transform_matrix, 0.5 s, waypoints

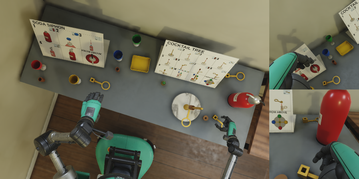R 528 -567 52, 25 44 -86, 87 -49 1, 29, tips 15 17 124, 15 77 125, 6 44 74, -10 40 66, -21 39 60. L 497 157 442, 0 0 -100, -100 0 0, 96, tips 15 12 123, 21 -106 124, 4 -106 125, -13 -107 122, -28 -104 102. Base. Camera 553 6 1414, 6 0 -100, 17 -98 1
right matrix: 0.419 0.872 0.252 0.528 0.753 -0.489 0.440 -0.567 0.507 0.005 -0.862 0.052; gripper: 0.029; thumb: 0.015 0.017 0.124; index: 0.015 0.077 0.125; middle: 0.006 0.044 0.074; ring: -0.010 0.040 0.066; little: -0.021 0.039 0.060
left matrix: -0.001 -1.000 0.000 0.497 -1.000 0.001 -0.001 0.157 0.001 0.000 -1.000 0.442; gripper: 0.096; thumb: 0.015 0.012 0.123; index: 0.021 -0.106 0.124; middle: 0.004 -0.106 0.125; ring: -0.013 -0.107 0.122; little: -0.028 -0.104 0.102
base: 0.000 0.000 0.000

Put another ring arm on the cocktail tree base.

right matrix: 0.426 0.865 0.264 0.541 0.746 -0.501 0.438 -0.551 0.512 0.010 -0.859 0.018; gripper: 0.021; thumb: 0.015 0.023 0.124; index: 0.015 0.072 0.125; middle: 0.006 0.043 0.073
left matrix: 0.000 -1.000 -0.001 0.498 -1.000 0.000 0.000 0.158 0.000 0.001 -1.000 0.441
